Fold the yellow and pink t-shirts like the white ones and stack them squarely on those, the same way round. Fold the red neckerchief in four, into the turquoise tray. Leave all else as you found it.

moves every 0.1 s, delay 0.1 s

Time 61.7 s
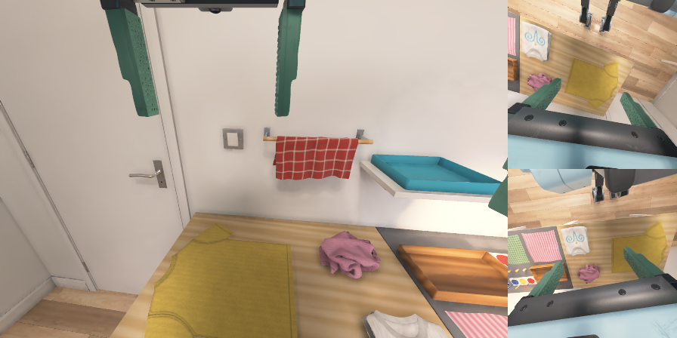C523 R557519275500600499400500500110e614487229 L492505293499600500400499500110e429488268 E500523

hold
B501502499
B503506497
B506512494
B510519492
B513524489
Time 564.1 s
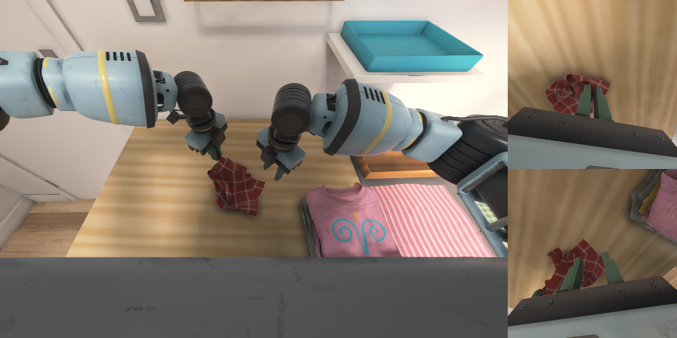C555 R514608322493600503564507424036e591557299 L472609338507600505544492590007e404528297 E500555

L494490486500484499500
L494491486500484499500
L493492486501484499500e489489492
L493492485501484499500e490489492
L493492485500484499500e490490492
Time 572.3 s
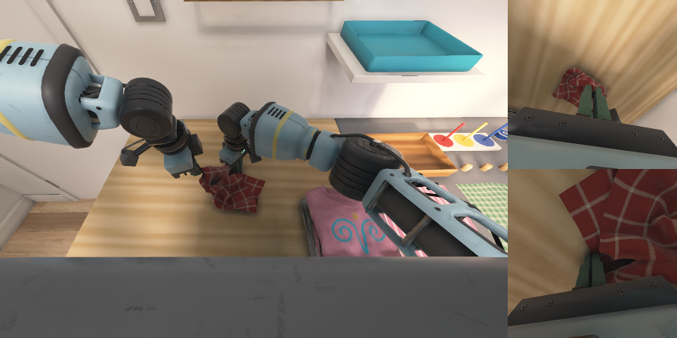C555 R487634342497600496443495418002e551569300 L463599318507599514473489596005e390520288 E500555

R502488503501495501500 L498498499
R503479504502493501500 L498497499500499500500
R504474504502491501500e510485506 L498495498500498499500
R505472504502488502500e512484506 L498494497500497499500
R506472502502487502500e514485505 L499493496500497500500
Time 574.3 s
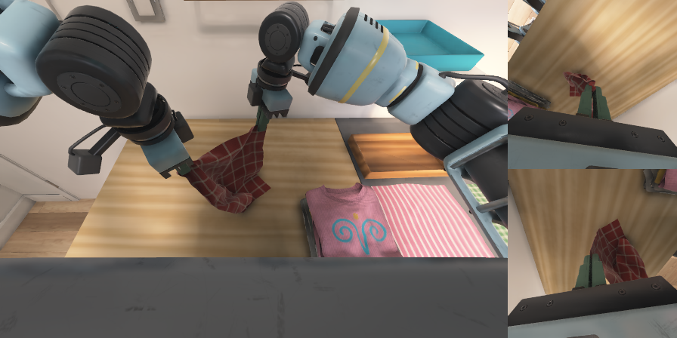C555 R506583342485599504538509408002e580545303 L465574303499599516444486581005e392503281 E500555

R512473494502486501500 L508481489501493501500e508490499
R511473495503487501500 L509481490501493500500e506497502
R511473496503488500500 L508481491501494500500e506495501
R509473495502489500500 L507481491501495500500e506495501
R509475495501491501500 L506482492501495500500e505498502
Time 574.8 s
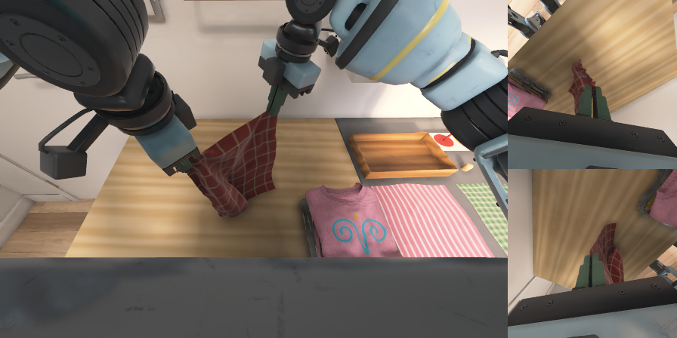C555 R512568339482598506560515422002e586539302 L470564297496598518434484574005e396498280 E500555

R507479496501493501500 L506486493501496500500e505498502
R505485498501495500500 L505490495501497500500
R503491499500497500500 L503493497
R501496500
hold
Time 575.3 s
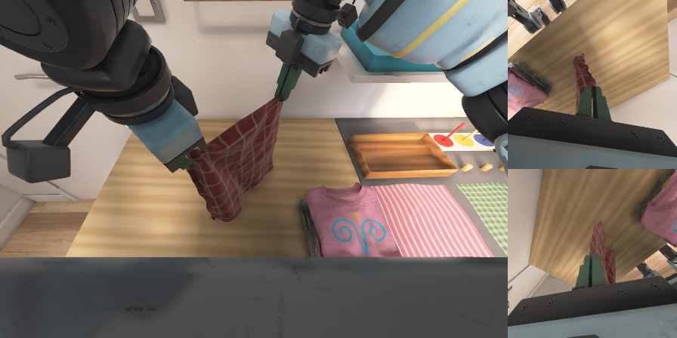C555 R515559338481598505569517430002e588534301 L473557294495598520430482569005e398496280 E500555

R500500500
hold
hold
hold
hold
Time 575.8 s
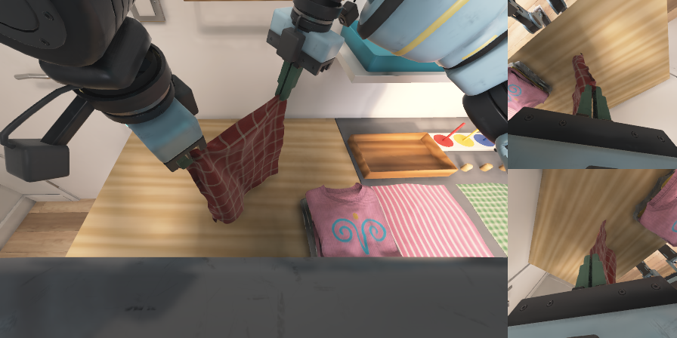C555 R516558338481598505569517430002e588534301 L473557294495598520430482569005e398496280 E500555

hold
hold
hold
hold
hold
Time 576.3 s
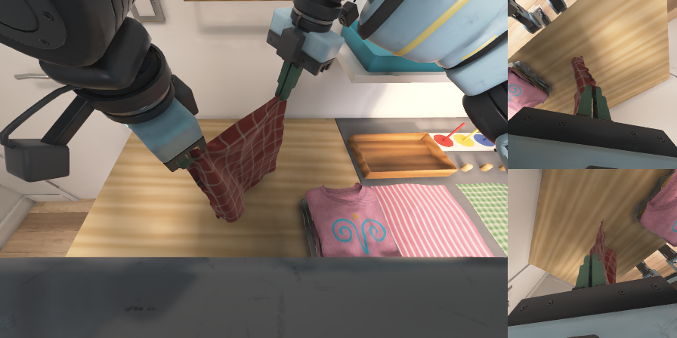C555 R516558338481598505569517430002e588534301 L473557294495598520430482569005e398496280 E500555

hold
hold
hold
hold
hold
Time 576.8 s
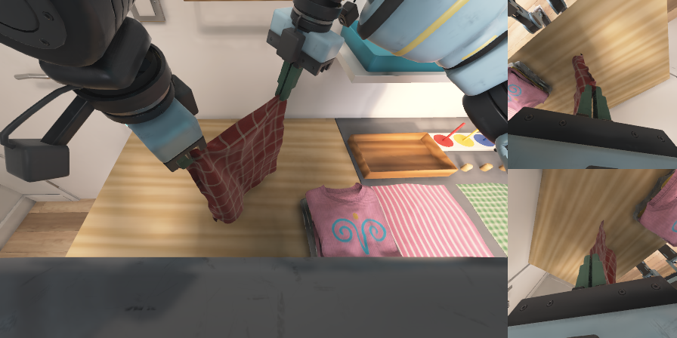C555 R516558338481598505569517430002e588534301 L473557294495598520430482569005e398496280 E500555

hold
hold
hold
hold
hold
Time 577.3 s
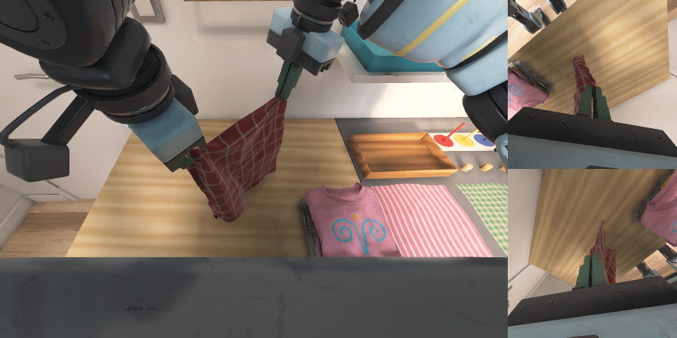C555 R516558338481598505569517430002e588534301 L473557294495598520430482569005e398496280 E500555

hold
hold
hold
R500501496 L499501496
R499502492 L498502491e497505502
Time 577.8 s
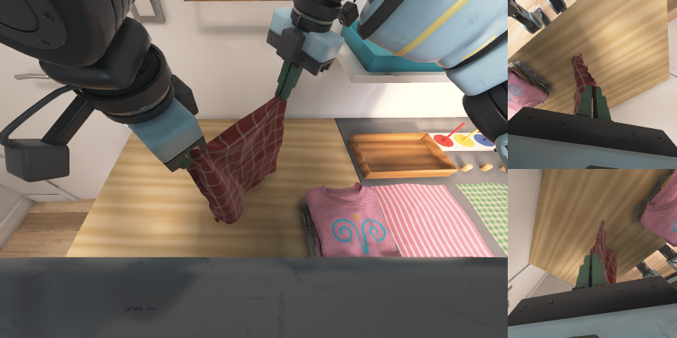C555 R516558338481598505569517430002e588534301 L473557294495598520430482569005e398496280 E500555

R498504488 L496504485e495509504
R497506485 L494506483e494508502
R494508489 L491508487
R491510496 L489510494499499500500
R488511507500500499500 L486511505498499500500
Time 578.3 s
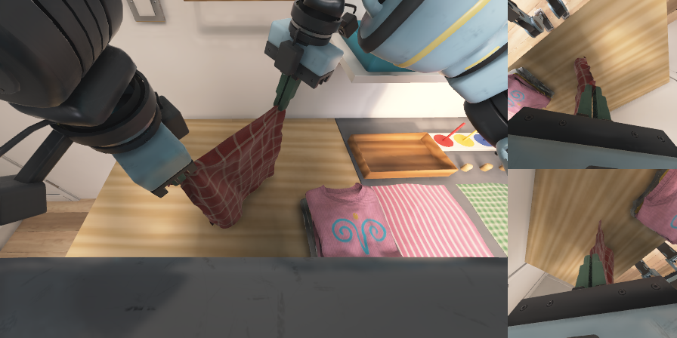C555 R513561332481598505569517430002e589536301 L469560287495598520430482569005e394500281 E500555

R486512516500500498500 L484512514498500500500
R485513520500500498500 L483513518
R485513520 L484513518499500500500
R486513519 L486514517
R488514518 L487514517500500501500
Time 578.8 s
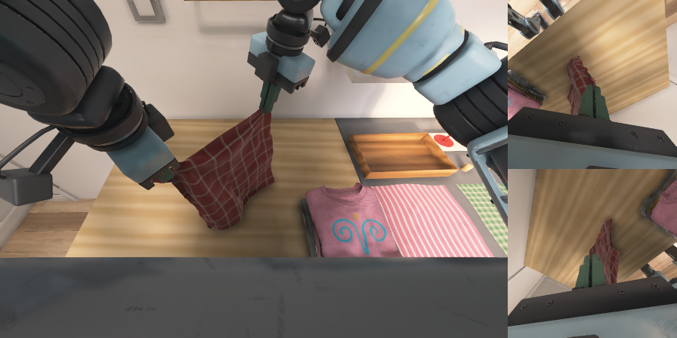C555 R506568340483598504570515430002e579538304 L461567295495598517429485569002e386508280 E500555

R488515517 L487515517
R488515517501500501500 L487515517501500501500e492508497
R488516517502500501500 L487516516501500501500
R489516517502501501500 L488516516501500501500
R490516517502501502500 L489517516502500502500
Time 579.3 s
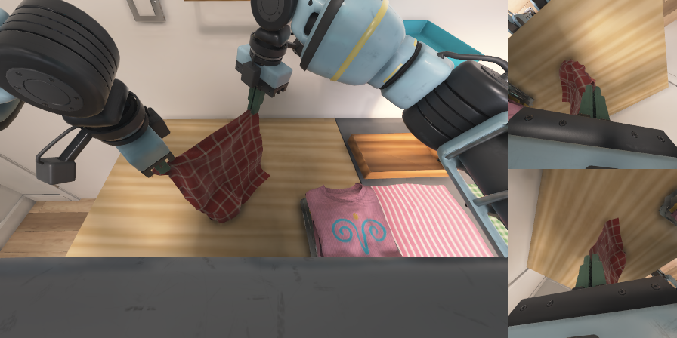C555 R499576349482598506570517430002e570542305 L455575304494598518430483569002e382514279 E500555

R490517517502500502500 L489517516502500503500
R490517516503500502500 L489517515503500503500
R489517516504500503500 L489518515503500503500
R489518515504500504500 L489518515503499503500
R490518515504501504500 L489518515504499504500
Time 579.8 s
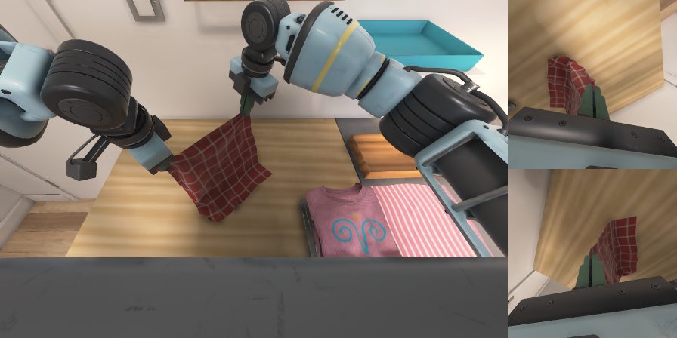C555 R493586358477597510569523431002e565547305 L449585313490597522430477568002e381520280 E500555

R490518515504501504500e493507500 L489518514504500505500
R489518515505500504500 L489518513504500505500
R489518514505500505500 L488518514505500505500
R489518514505501505500 L488519514505500505500e502505504
R489519514505501505500 L488519513505500505500
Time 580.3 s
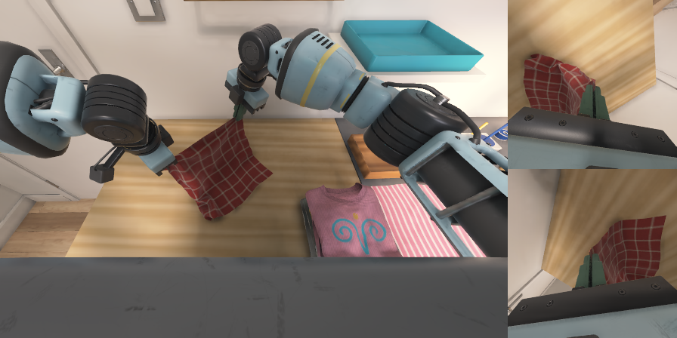C555 R488595365471594517566533433002e561551305 L444593320483594529432467566002e381524281 E500555

R489518514506501505500 L489518512506499505500
R490516512506501505500 L489517511505499505500
R492514510505500504500 L491515510504500505500
R494510507503500503500 L493510507503500504500
R496506505502500502500 L496506503502500502500
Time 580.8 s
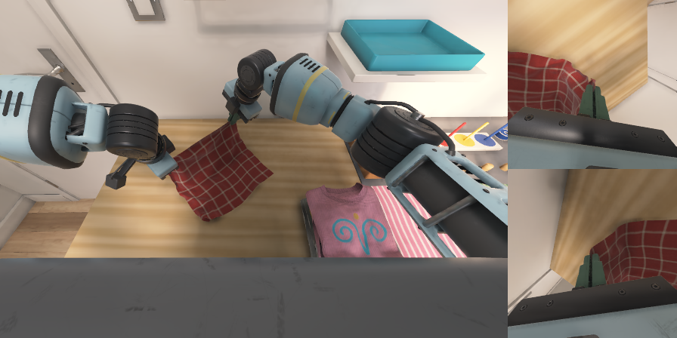C555 R482604371462589526562545436002e557557303 L438603326474589537436455562002e382528284 E500555

L498503501
L499501500501499501500
hold
hold
hold
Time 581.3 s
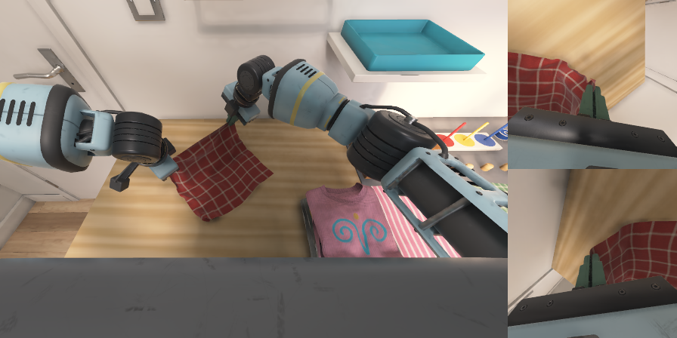C555 R481605372461588527562546437002e557558303 L437604327472588539436453560002e383528284 E500555

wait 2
R503500498500501501500 L502499498
R505500496 L504499496
R510500492 L508500492
R513499488501500500500 L511500488501500501500
R516499485502500501500e531502498 L514500485
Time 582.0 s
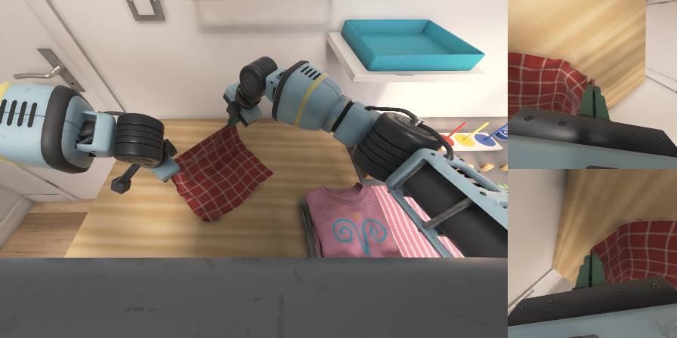C555 R483605370460588527561547436002e561559303 L438604325472588539436453560002e384528285 E500555

R518499483 L515500484501500502500
R519500482501500501500 L515500483501500502500
R518503481501500502500 L515502483501500502500
R518504482502500502500 L515503484502500502500
R518506482502501502500 L515506484502500502500
